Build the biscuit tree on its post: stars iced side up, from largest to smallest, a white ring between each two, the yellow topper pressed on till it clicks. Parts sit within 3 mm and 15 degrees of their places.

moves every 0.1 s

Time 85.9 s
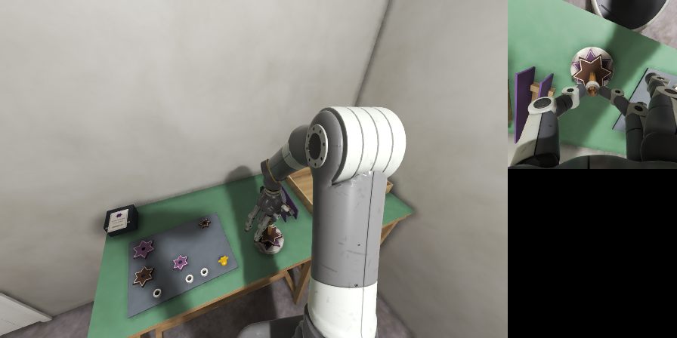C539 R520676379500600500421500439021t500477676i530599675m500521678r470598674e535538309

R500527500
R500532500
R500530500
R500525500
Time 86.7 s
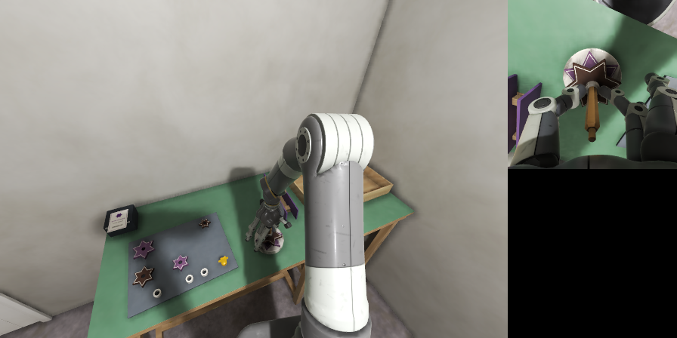C539 R520694379500600500421500439021t500477676i530598675m500522678r470598675e535546322

R500501500t500497500i500501500m500502500r500501500
Rt500496500m500503500r500501500
Rm500503500
Rt500496500m500503500
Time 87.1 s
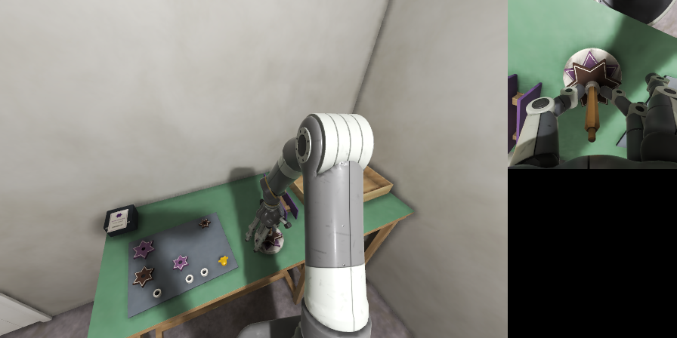C539 R520694379500600500421500439026t500474676i530599675m500524678r470598674e535546322

Rm500503500
R501491500t500497500m500503500
R501475500m500503500
R500460500i500510494m500501500r500511494
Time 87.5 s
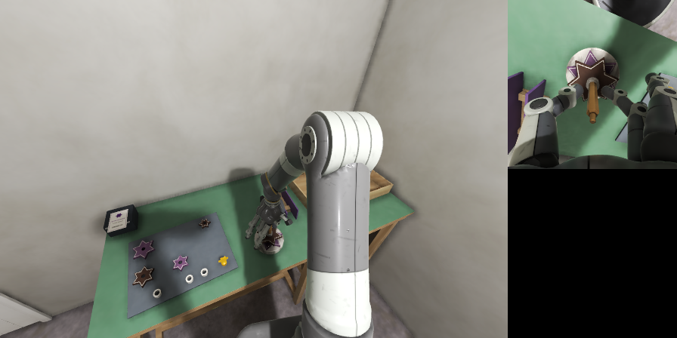C539 R520686379500600500421500439032t500471676i530599675m500527678r470598674e535543318

R500451500t500500501i500515490r500516490
R499449500i500516490m500499500r500516490
R497448500t500501500i500516489r500514490
R486458499t500492500i500512491m500508501r500510493
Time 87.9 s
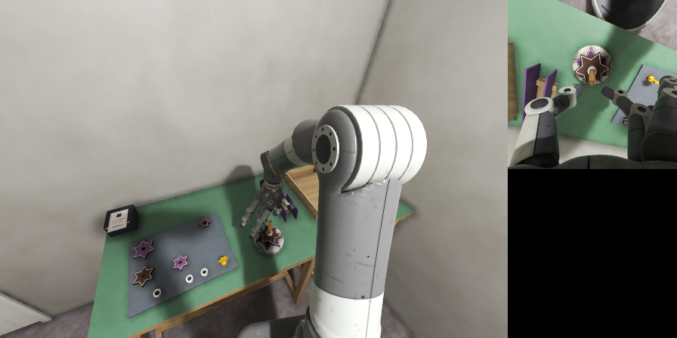C539 R519664379500600501421501439031t500471676i530619662m500526678r470617663e536535304

R468476497499501500500m500509500r500508494
R454494497499502500500i500504496m500508500r500506495
R449506496
R449512495500501500500
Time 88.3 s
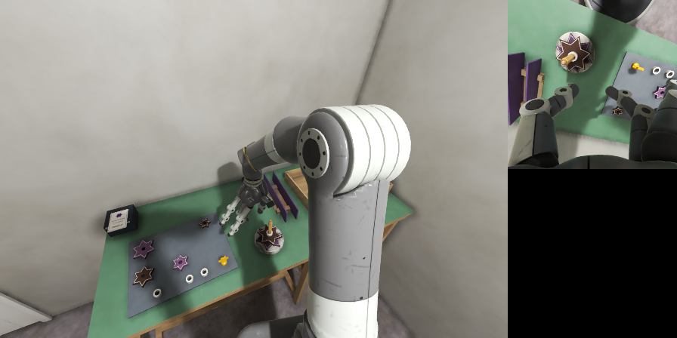C539 R499662377500600500420500440048t500464676i530624658m500535678r470624657e531535303

R449513496500502500500e479508514
R450514496
R449514495500501501500
R450513495500502501500
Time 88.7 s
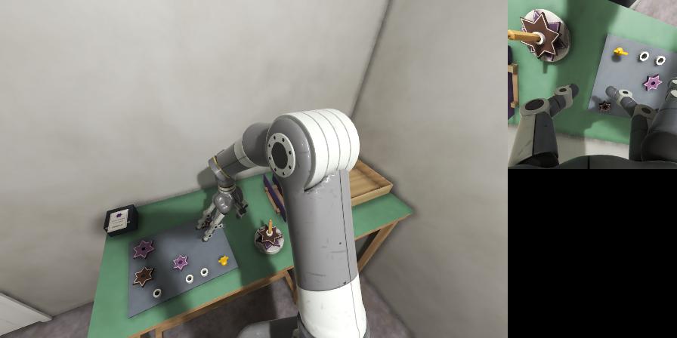C539 R476669375500600499418500443048t500463676i530624657m500535678r470624657e522539309

R450512495
R450513495501501501500
R450514495501501501500
R450513496500501500500
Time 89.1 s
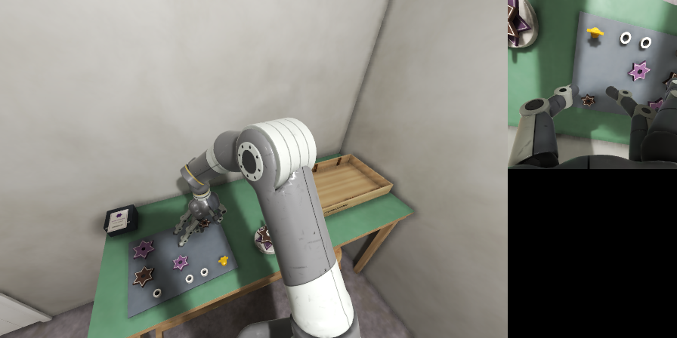C539 R454675373501600500417500445048t500463676i530624657m500535678r470624657e510546316

R450513496500501500500
R450513495501502501500
R450513495
R450513496501501501500
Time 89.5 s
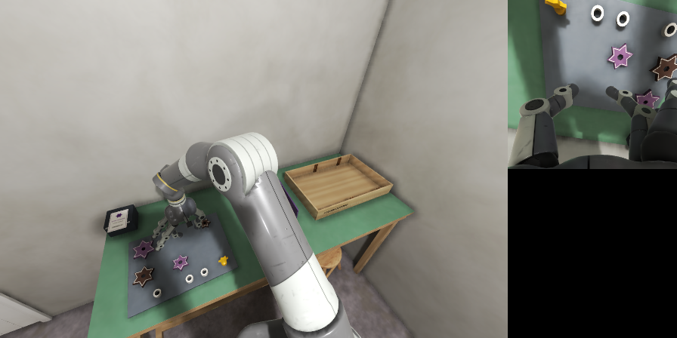C539 R431680371501600500415500447048t500463676i530624657m500535678r470624657e497555320

R450514496500501501500
R450513495500501501500
R450513495501501501500
R450513496501502501500
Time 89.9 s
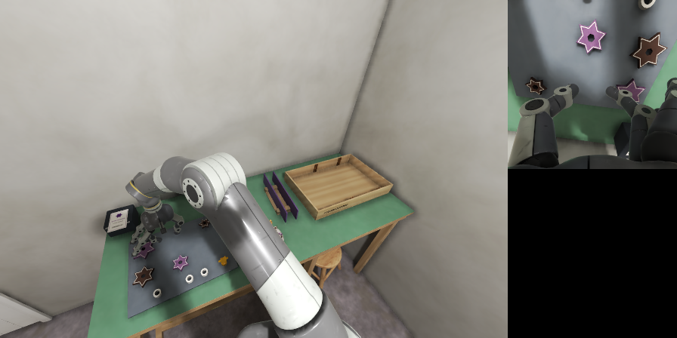C539 R409686369501600500414500449048t500463676i530624657m500535678r470624657e483567322

R450513496
R450514496500501501500
R450515495500501501500
R456516496501501501500
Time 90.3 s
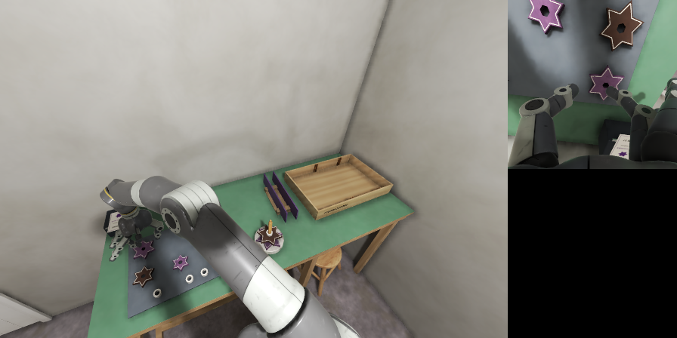C539 R389692368501600499413500450048t500463676i530624657m500535678r470624657e468586322

R466517497501501501500
R479513499
R492506500
hold
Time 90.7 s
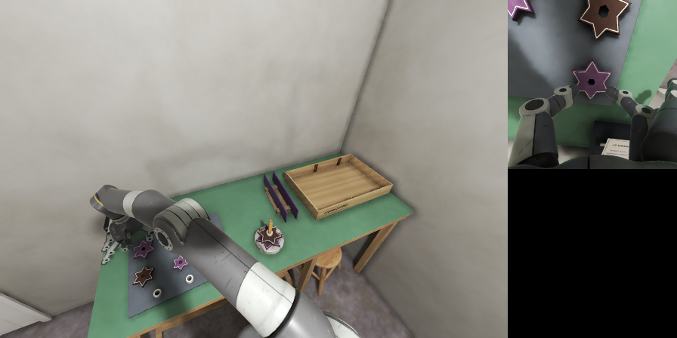C539 R379698367500600500413500451048t500463676i530624657m500535678r470624657e461599320

hold
hold
R500508500
R500515500
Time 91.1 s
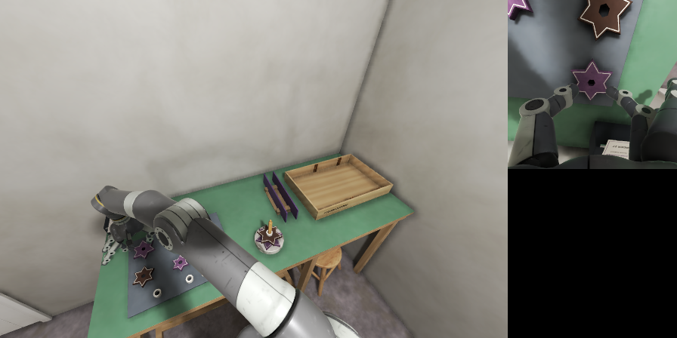C539 R379699367500600500413500451048t500463676i530624657m500535678r470624657e461599320

R500518500
R500514501t500505500m500496500
R501508500t500506500m500495500
hold
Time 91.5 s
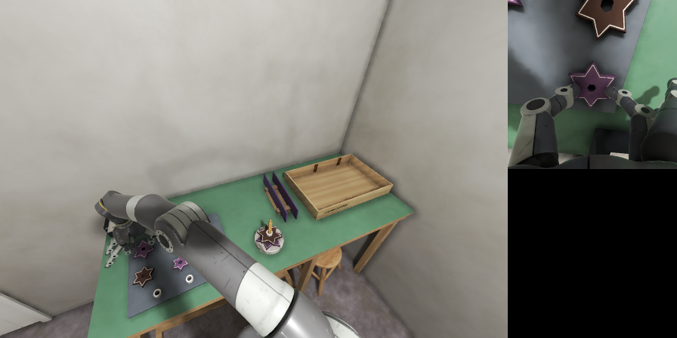C539 R379704367500600500413500451045t500465676i530624657m500534678r470624657e460603321

R500502500t500506500m500499500
Rt500504499m500495499
Rt500509497i500495504m500487496r500496504
Rt500513496i500493506m500479494r500493506
Rt500514495i500492506m500477493r500493506
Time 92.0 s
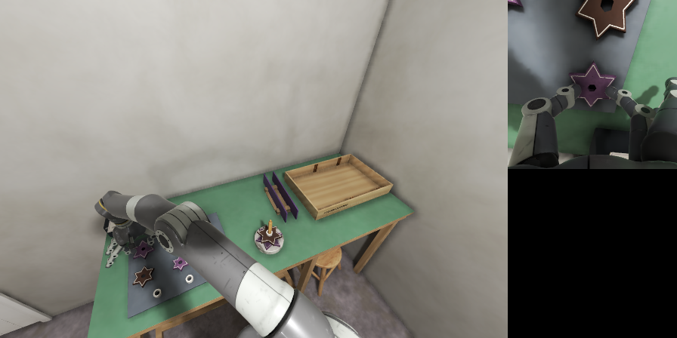C539 R379705367500600500413500451043t500468676i530621660m500534678r470622659e460603321

Rt500513496i500492506r500492506
Ri500492506r500492506
Ri500492505r500492506
R500501500i500492505r500492505
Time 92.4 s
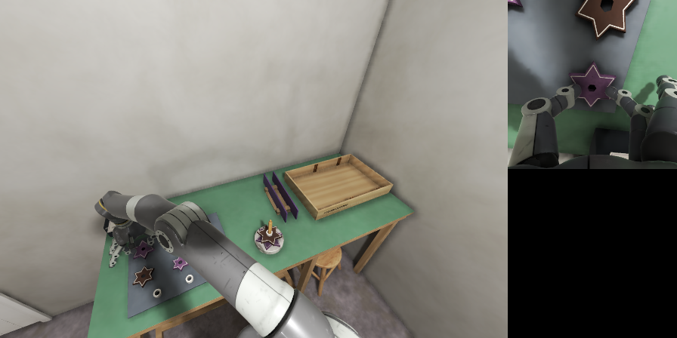C539 R379705367500600500413500451042t500468676i530612667m500534678r470612667e460603321

R500498500i500492505r500492505
R500492500i500492504r500492505
R501481500i500492504r500492505
R504469500i500493504r500492504
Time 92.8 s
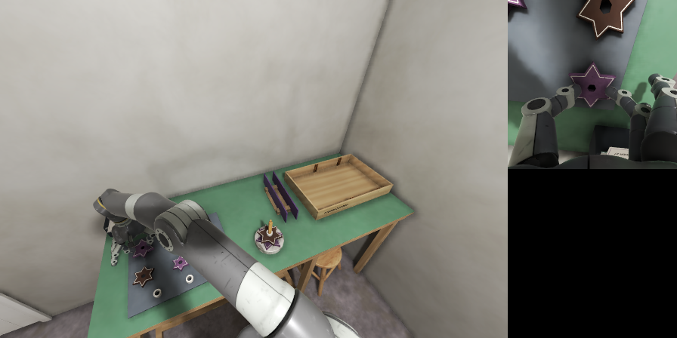C539 R379701367500600500413500451042t500468676i530602672m500534678r470603673e461600320

R511459501
R519454502500499500500i500496503
R530457503500498499500i500496502r500496501
R539464503499497499500
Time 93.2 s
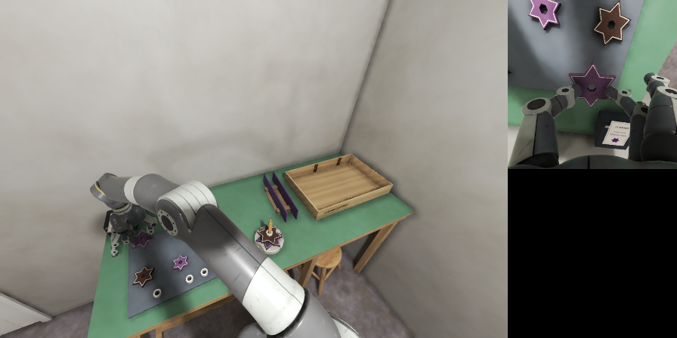C539 R387682368499600501414500450042t500468676i530597675m500534678r470597675e469582320

R546474504499497499500
R551482505500497499500
R553488504499496499500
R554492505499496500500e533469496
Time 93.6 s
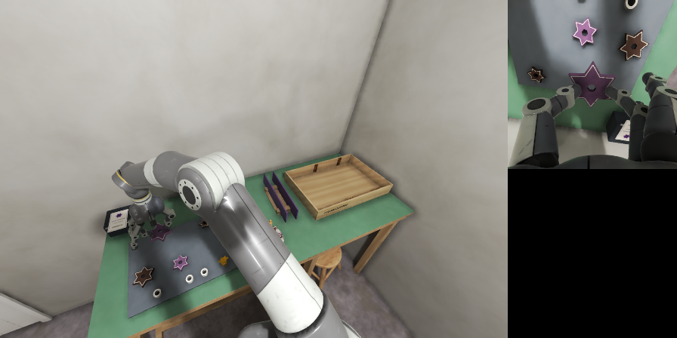C539 R409673369500600500416500445042t500468676i530595676m500534678r470594676e484563320

R555494506500497500500e532472495
R555495505500497499500e531475496
R554495505499496499500
R554495505499497499500
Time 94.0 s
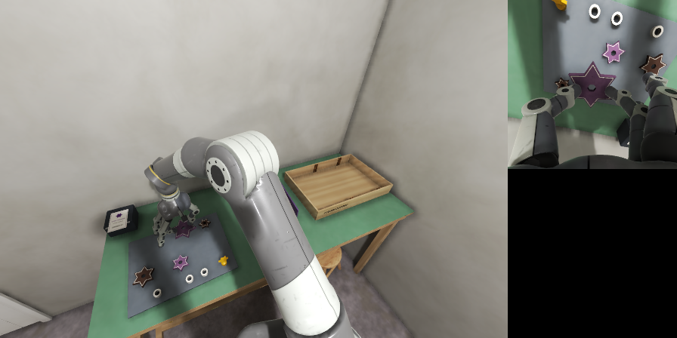C539 R433671372499600501420500441042t500468676i530595676m500534678r470594676e499551317

R554494505499497499500
R553494504500496499500
R553495505500496499500
R554495505499497499500
